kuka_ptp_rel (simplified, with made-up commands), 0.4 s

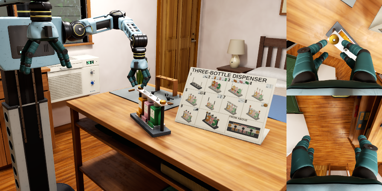R joints 115 21 -101 64 -69 98 133, 555 -125 383, 0 0 -100, 0 100 0, 112, tips 19 -66 131, 19 66 131, -19 66 131, -19 -66 131. L joints 12 103 -26 117 -85 72 47, 368 425 187, 0 0 -100, 90 43 0, 34, tips 18 25 131, 19 -25 131, -19 -24 131, -19 24 131. Torso joints 796. Base. Camera 1353 -445 548, -70 64 -31, 67 74 1

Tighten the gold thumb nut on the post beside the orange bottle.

R: PTP_REL {A1 0.03, A2 0.10, A3 0.01, A4 0.15, A5 0.00, A6 -0.01, A7 0.04}
L: PTP_REL {A1 -0.85, A2 -0.70, A3 1.05, A4 -3.02, A5 0.16, A6 0.49, A7 46.58}
